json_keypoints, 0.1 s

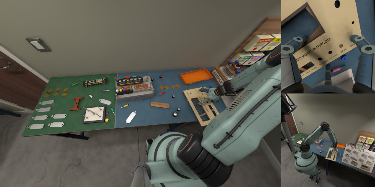R 339 -344 27, 21 -1 -98, 59 -80 14, 125, tips 0 -70 146, 61 35 147, -61 35 147. Base. Head -5 60. Camera 35 204 713, 50 -4 -87, -9 -100 0
{"arm": {"points": [313.4, -342.8, 144.7, 296.5, -286.7, 17.4, 381.4, -402.1, 37.5], "thumb": [0.0, -70.4, 146.4], "index": [60.9, 35.4, 146.6], "middle": [-61.0, 34.9, 146.9]}, "base": [0.0, 0.0, 0.000], "head": [-0.087, 1.049]}

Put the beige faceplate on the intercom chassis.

{"arm": {"points": [313.4, -342.7, 143.2, 296.6, -286.7, 15.8, 381.5, -402.2, 36.1], "thumb": [0.0, -71.0, 146.1], "index": [60.9, 35.5, 147.0], "middle": [-61.4, 35.0, 146.8]}, "base": [0.0, -0.1, 0.000], "head": [-0.090, 1.046]}
